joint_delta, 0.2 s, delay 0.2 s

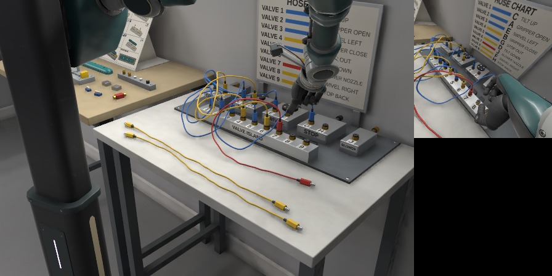R joints 34 106 -79 114 -18 9 121, 351 -392 148, 2 33 -94, 100 5 4, 11, tips 17 28 105, 18 66 107, 6 44 74, -10 40 66, -21 39 59. Torso joints 840. Base. Camera -656 -643 600, 79 39 -46, 43 -90 -2

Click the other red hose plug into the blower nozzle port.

R254597626649485185444496t501505499i501494499m500500498r500500498l500499499
